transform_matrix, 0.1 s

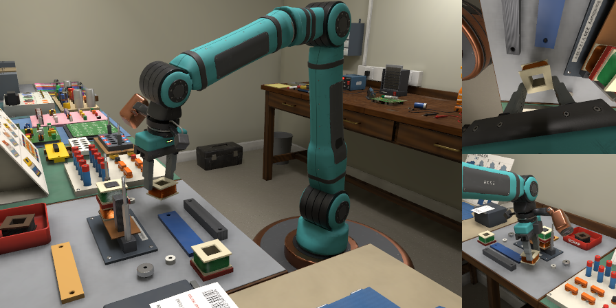R 678 -80 64, 1 -17 -98, 100 8 0, 51. Base. Camera 1139 605 390, -68 -67 -31, -70 71 1
matrix: -0.076 0.997 0.015 0.678 0.982 0.077 -0.173 -0.080 -0.174 0.001 -0.985 0.064; gripper: 0.051
base: 0.000 0.000 0.000

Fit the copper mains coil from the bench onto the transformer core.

matrix: 0.027 1.000 -0.004 0.696 0.984 -0.027 -0.173 -0.070 -0.173 0.001 -0.985 0.121; gripper: 0.046
